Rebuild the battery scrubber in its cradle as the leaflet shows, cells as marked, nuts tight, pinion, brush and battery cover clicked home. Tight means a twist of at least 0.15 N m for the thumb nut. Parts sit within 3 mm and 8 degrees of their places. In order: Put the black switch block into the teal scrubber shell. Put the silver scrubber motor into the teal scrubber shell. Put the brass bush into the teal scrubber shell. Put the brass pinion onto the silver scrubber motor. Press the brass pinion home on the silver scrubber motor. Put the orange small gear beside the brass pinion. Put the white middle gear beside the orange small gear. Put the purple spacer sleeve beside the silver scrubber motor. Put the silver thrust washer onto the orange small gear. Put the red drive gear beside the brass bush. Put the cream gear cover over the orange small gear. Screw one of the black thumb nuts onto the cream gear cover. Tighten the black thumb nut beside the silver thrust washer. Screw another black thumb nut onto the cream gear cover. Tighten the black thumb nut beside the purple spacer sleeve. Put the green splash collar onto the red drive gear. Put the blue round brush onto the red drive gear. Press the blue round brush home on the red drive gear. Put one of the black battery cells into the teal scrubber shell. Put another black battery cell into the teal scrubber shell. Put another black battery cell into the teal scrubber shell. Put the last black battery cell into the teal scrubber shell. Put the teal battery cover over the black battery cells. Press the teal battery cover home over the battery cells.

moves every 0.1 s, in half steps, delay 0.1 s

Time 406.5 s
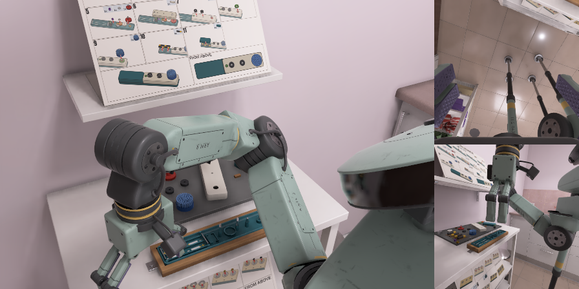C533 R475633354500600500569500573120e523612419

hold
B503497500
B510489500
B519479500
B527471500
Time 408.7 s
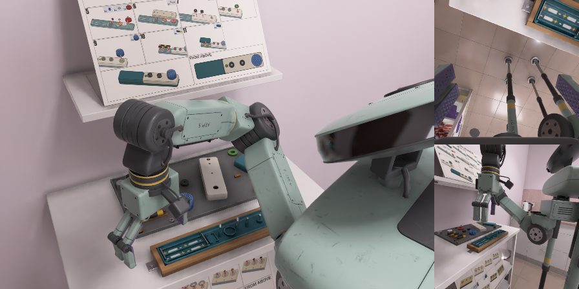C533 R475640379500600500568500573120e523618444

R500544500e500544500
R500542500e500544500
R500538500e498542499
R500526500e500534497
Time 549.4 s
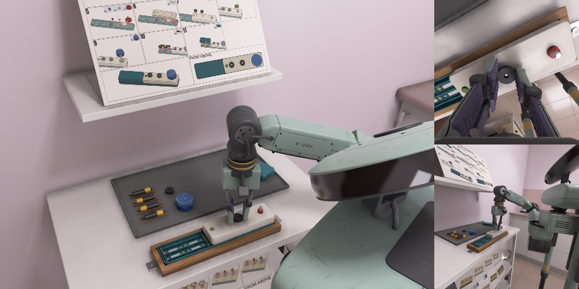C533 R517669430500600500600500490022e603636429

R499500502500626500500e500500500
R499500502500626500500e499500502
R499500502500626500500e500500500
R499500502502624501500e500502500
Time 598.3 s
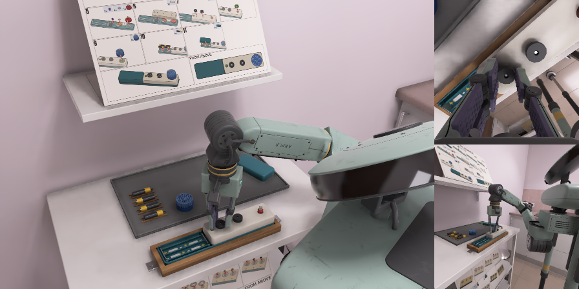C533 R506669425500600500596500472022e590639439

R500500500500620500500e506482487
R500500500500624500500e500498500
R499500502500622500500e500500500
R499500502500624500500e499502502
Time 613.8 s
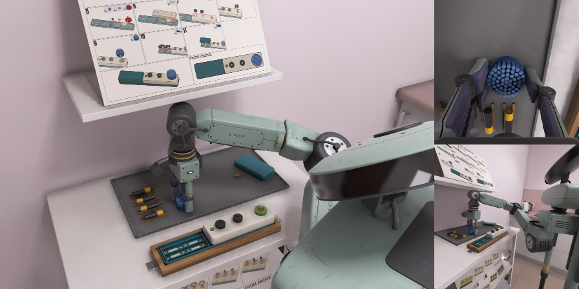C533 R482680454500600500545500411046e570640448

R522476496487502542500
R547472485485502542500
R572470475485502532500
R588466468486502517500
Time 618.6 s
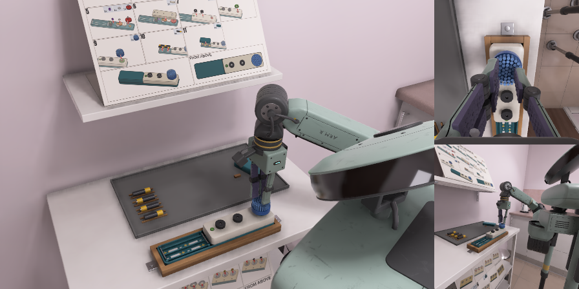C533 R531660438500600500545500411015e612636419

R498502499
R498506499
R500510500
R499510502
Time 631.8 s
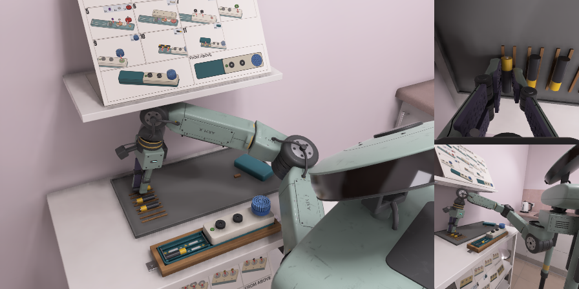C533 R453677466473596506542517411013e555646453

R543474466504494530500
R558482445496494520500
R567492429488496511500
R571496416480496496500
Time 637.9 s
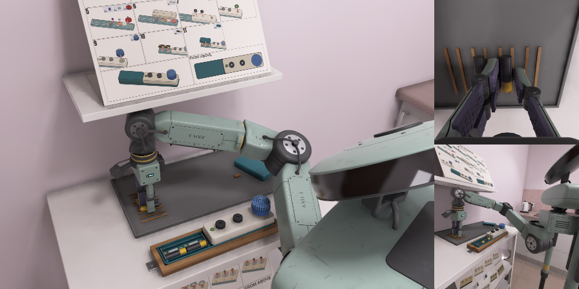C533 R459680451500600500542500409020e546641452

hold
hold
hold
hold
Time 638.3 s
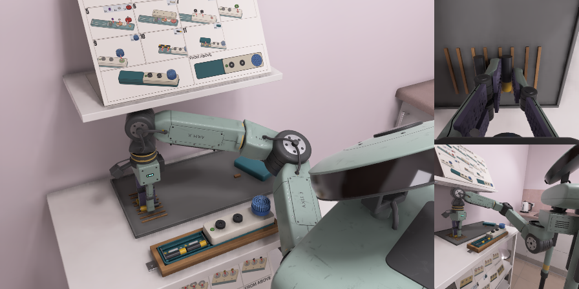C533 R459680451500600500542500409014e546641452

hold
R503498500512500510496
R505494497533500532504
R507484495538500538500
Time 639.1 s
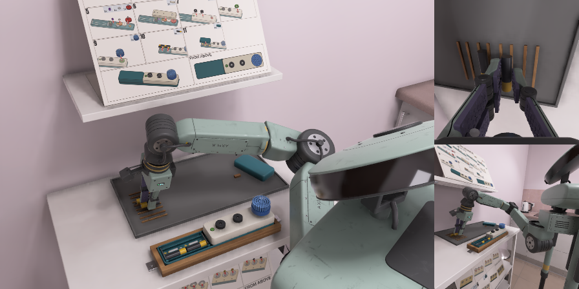C533 R461676448481596519540526412013e560639450

R543478408479498482500
R548482396474496478500
R549484394473496476500
R547488400474496478500
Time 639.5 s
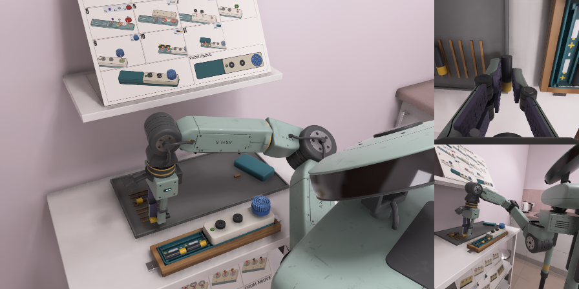C533 R470671429492600505544508411013e559635448

R541494413476498479500
R528502437482498484500
R515512468
R505514491
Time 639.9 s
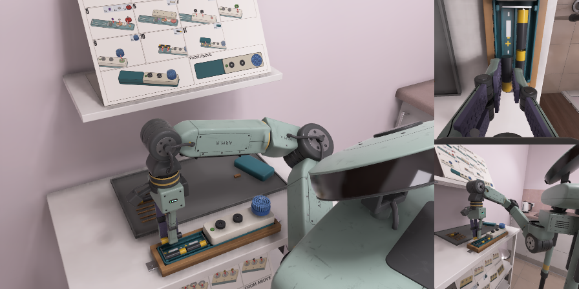C533 R477671413505600492545491411013e557633448

R500510500
hold
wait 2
R500502500
R500504500499498502500
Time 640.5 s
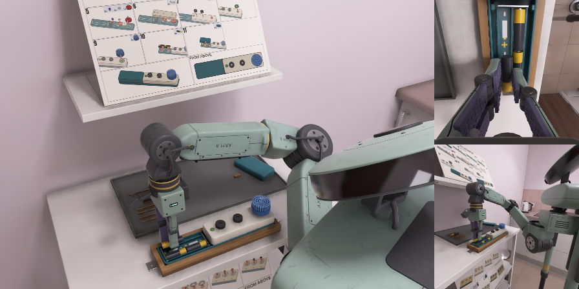C533 R478672413505599491545490411013e557634448

R500510503
R500512503
R500512500
R498508499
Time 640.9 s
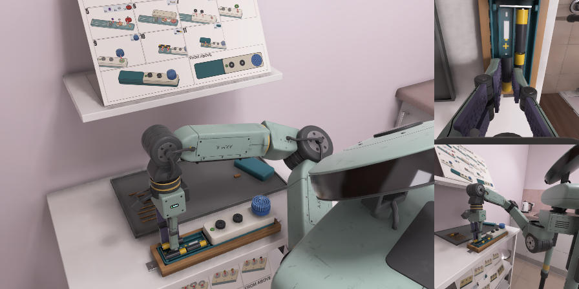C533 R478674413504599491546490412013e557635449

R500506500
R500506500
hold
hold
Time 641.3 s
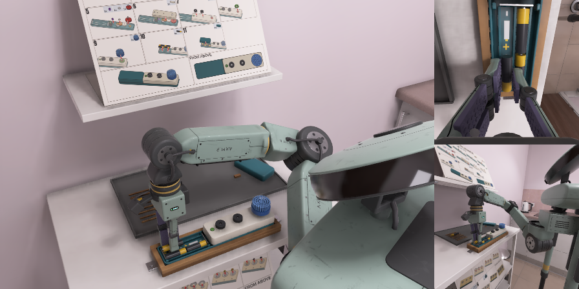C533 R478676413504599491546490412013e557636449

hold
R500500500501500498510
R500500500501500498505
R500500500500500500500
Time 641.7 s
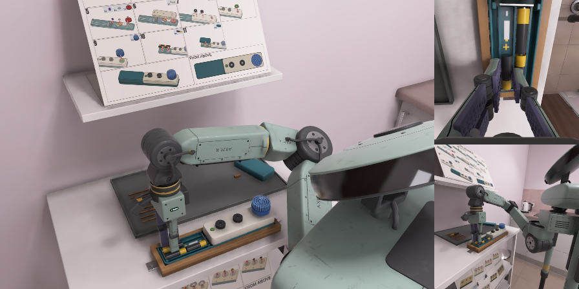C533 R477676413505599491546490412017e557636449

hold
R500494500
R500482500
R495480515499500507500
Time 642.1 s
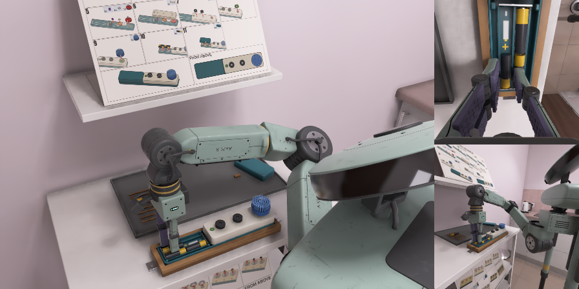C533 R478675413505599491546490412018e557636449

R485486542497502521500
R474498570497502534500
R465504589497502543500
R460506598500502545500
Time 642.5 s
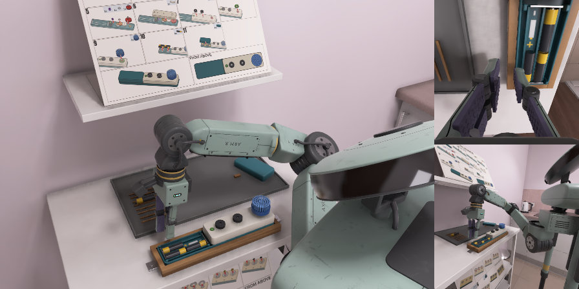C533 R474673423488599489547496412018e562641450

R455506604503502542500
R454504605508504533500
R453498603514504520500
R457496590518506510500
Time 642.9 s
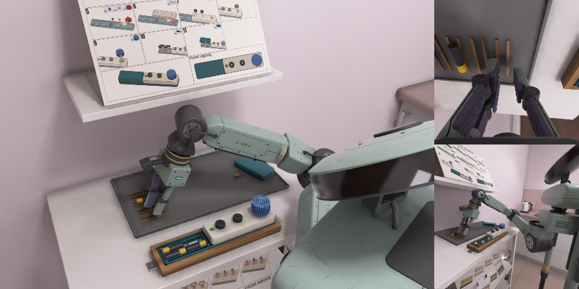C533 R464674445462592492544510411018e570655453

R460500577517506504500
R471502554513506501500
R485500527508504499500
hold
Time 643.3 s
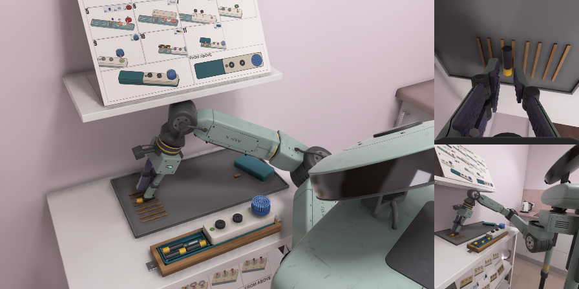C533 R457674458460591502540520411018e565654454

hold
hold
R501500498500500500504
hold
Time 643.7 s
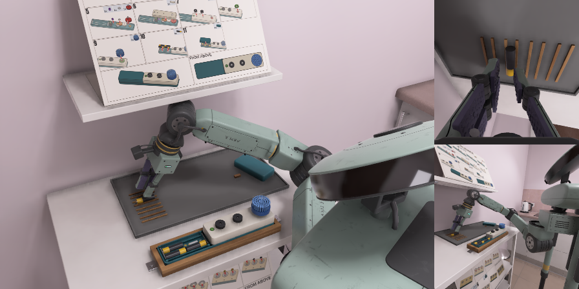C533 R457674459459591503540521411018e565653454

R497510500499500489500
R493524499496500470500
R489532501497500452500
R489530501496500441500
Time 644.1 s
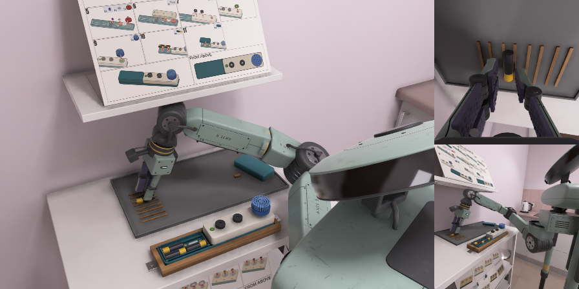C533 R456677459472596502542514411022e560651454

R492518501496500449500
R497506500498500475500
hold
R500500500501500498500
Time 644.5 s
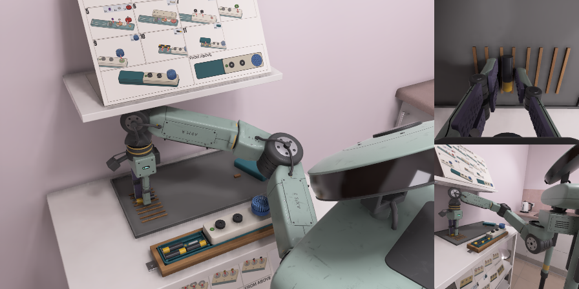C533 R455680459500600500545500411022e542643452

hold
R500500500500500500500
R502500501500500500487
hold
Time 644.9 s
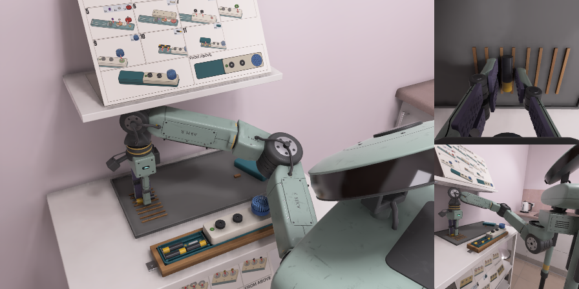C533 R455680459500600500545500411022e542643452

hold
hold
hold
hold
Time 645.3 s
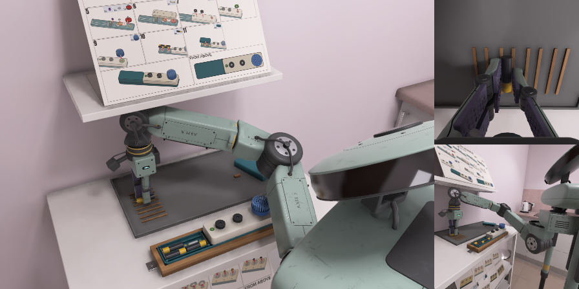C533 R455680459500600500545500411013e542643452

R503496500501500514496
R506486500503500539505
R508478499504500554500
R508476499502500544500
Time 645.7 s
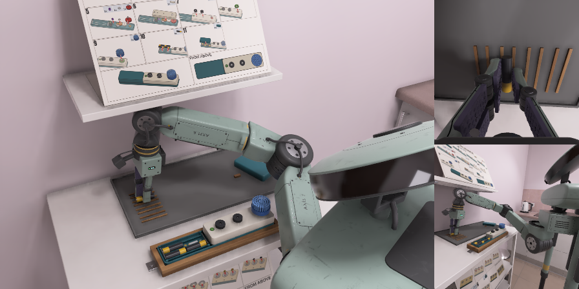C533 R456678459484599502544509411013e548645453

R515482489498498530500
R530488468495496524500
R551490444493496518500
R567492426491498508500
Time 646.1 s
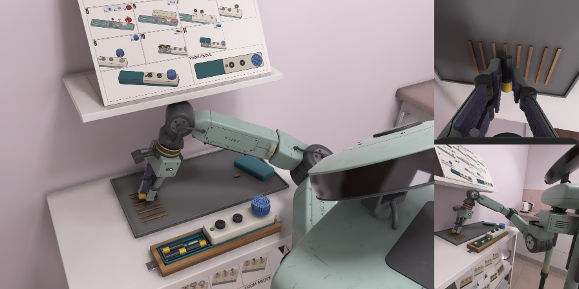C533 R460675455462592500542518411013e565652454

R573492413489498491500
R576488407491498474500
R575484404493498459500
R573484407494498452500
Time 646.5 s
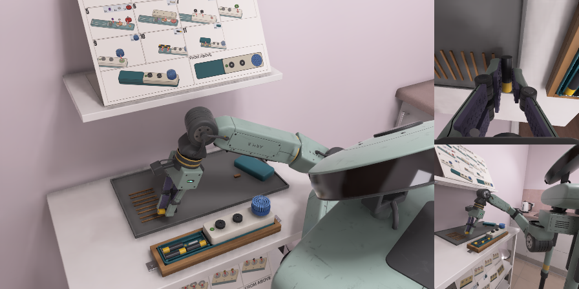C533 R475673437470595495544509411013e576652451

R565486416494498452500
R556490427494498455500
R540498448495498466500
R520510477
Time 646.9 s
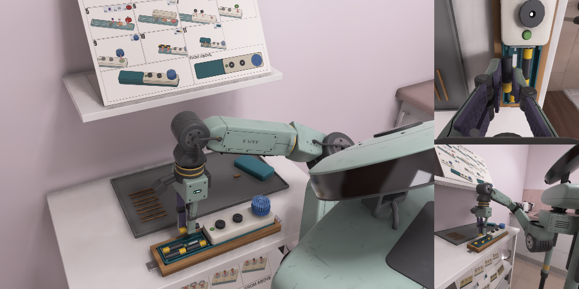C533 R488670421500600492545493411013e572638447

R505514494498500493500
R500510500
hold
hold
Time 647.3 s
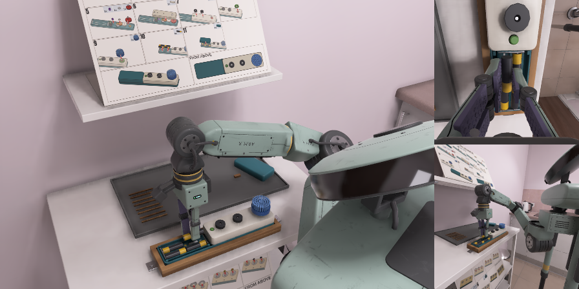C533 R490673419505599491545489411013e570637447

R500502500
R497504500
R499508502
R499512502
R500512500
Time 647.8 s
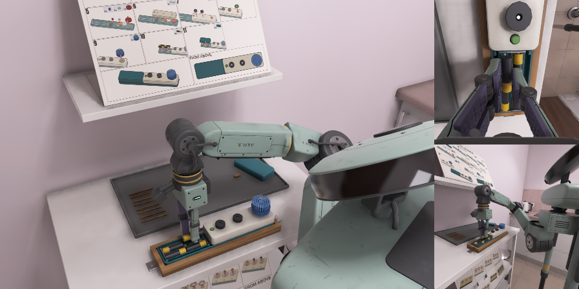C533 R489674419505599491545489411013e570637447

R500510500
R500506500
R500506500
hold
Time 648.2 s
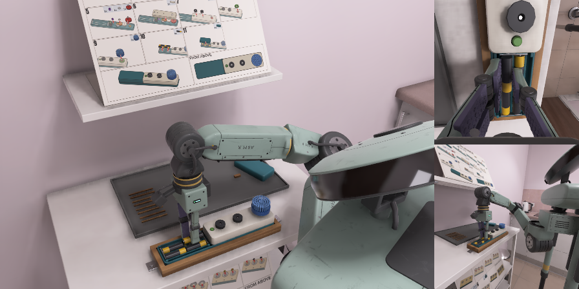C533 R489676419505599491545489411013e570638448

hold
hold
R500500500500502500510
R500500500500502500505
hold
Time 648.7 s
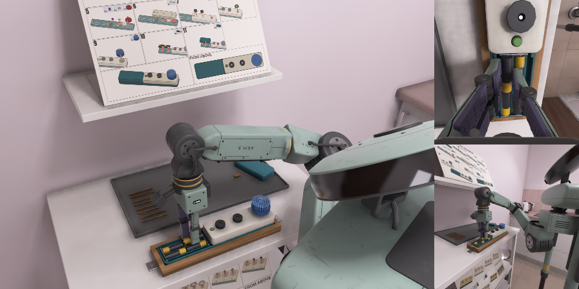C533 R489676419505599491545489411013e571639448

hold
R500494500
R500484500
R501474498505500510500
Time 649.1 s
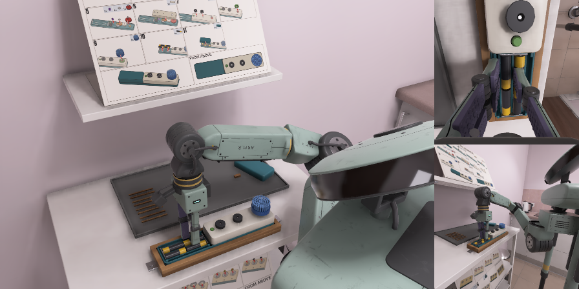C533 R489676419505599491544489411018e571638448

R504466498510500525500
R514462515515508532500
R529462543516522524500
R543472572512536516500
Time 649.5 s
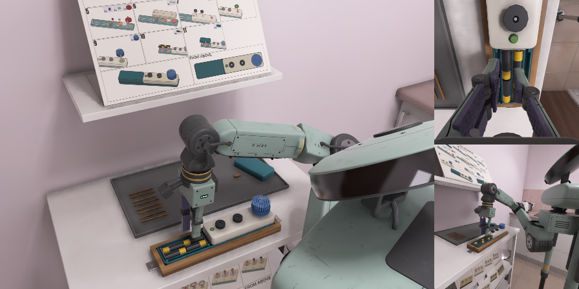C533 R491669420491600497543501410018e578639445

R556484594508546512500
R564496609504550511500
R568504614502552510500
R568508617502554510500
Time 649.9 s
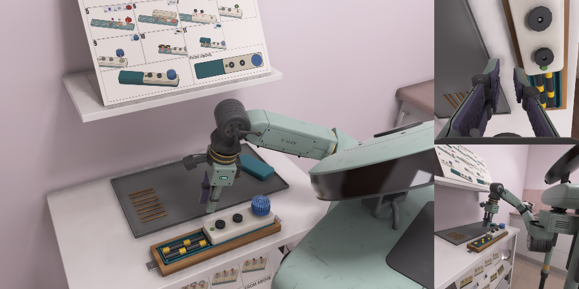C533 R501665438481598508514510401018e594643439

R570512621502556513500
R570516621502554513500
R569518618501554514500
R568516617500552516500
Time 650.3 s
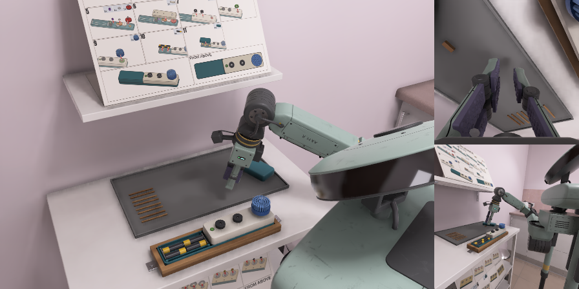C533 R515667463477596516475510404018e607650432

R566516613500550516500
R563516608498548517500
R553514591497542516500
R539510565498530511500
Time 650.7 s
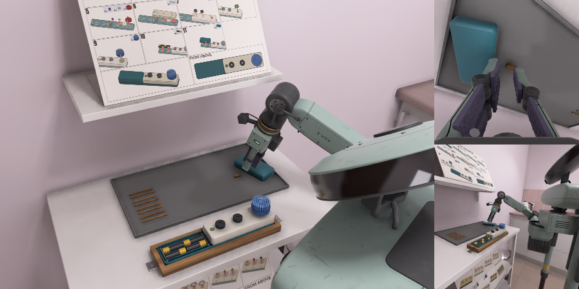C533 R529670486473594523442504418018e612655428

R517506533
hold
hold
hold
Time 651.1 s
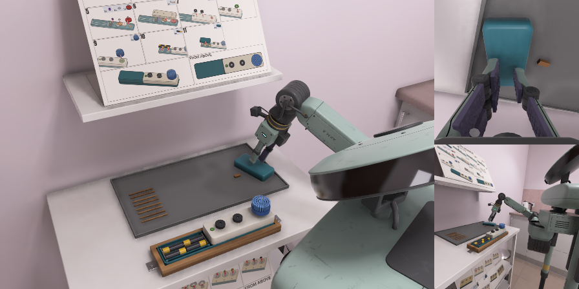C533 R534672494472592525432499427018e613657428

hold
R500500500500500500540
R500500500500500500540
R500500500500500500540
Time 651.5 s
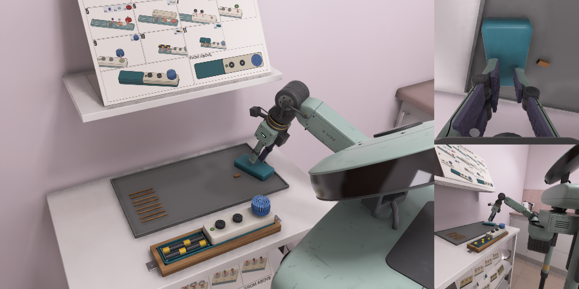C533 R534672494472592526432500427019e613657428

R500500500500500500540
R500500500500500500534
hold
hold
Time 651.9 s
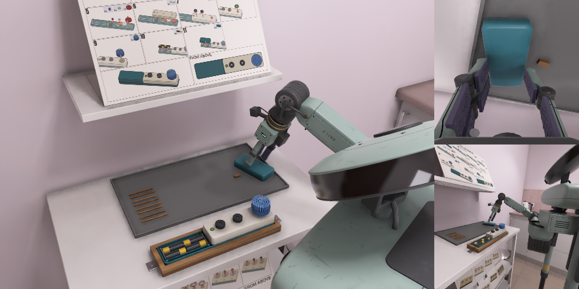C533 R534672494472592526432500427051e613657428

hold
R500504500497500497500
R497522503486500485500
R495538506474500472500
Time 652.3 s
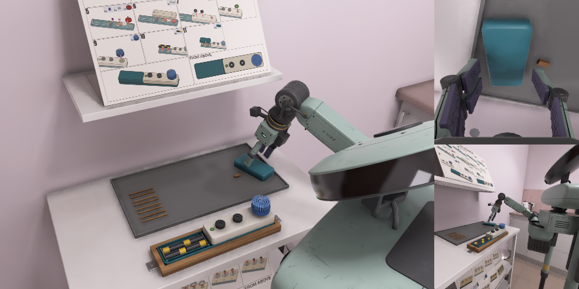C533 R534672494472593525432500427067e613657428

R493542508465502461500e428432543
R495530506465502461500e421428540
R497512503475500473500
R500504500491500489500
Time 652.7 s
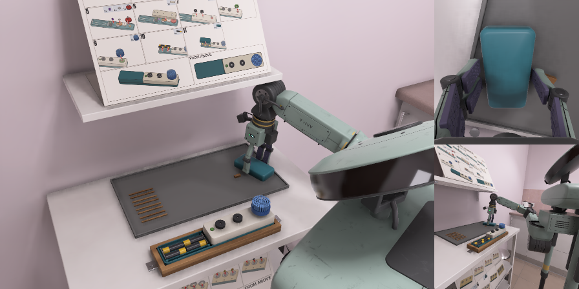C533 R533679496495600504431500427067e600646436

R501500498
hold
R499500502500500500485
hold
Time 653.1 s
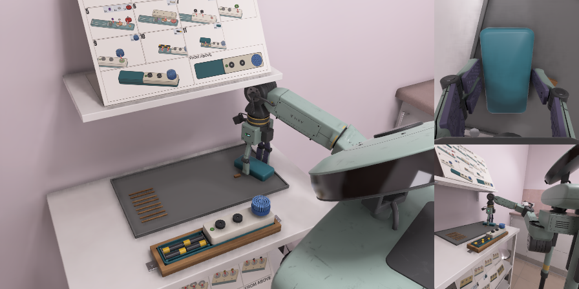C533 R532680495500600500431500427067e597644437

hold
hold
hold
hold
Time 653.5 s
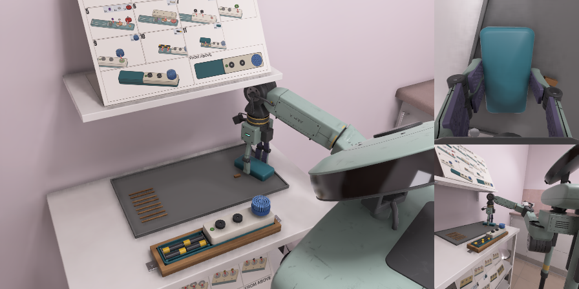C533 R532680496500600500431500427057e597644438

R501498498503500503493
R503492497514500515500
R504482495528500529504
R507468495541500544500
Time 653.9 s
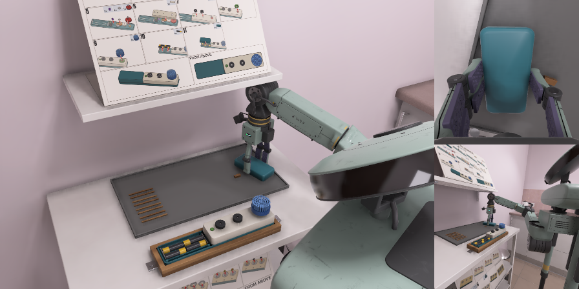C533 R533679495496600503431500427057e599645436

R509462492546500548500
R505470494529500533500
R498484493512498513500
R481492476501488493500
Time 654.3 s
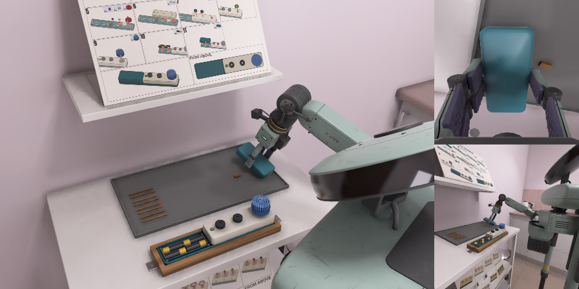C533 R534673494469591529431500428057e616655424

R463490452499476480500
R445484426498466472500
R436484415496462468500
R428484403495458466500
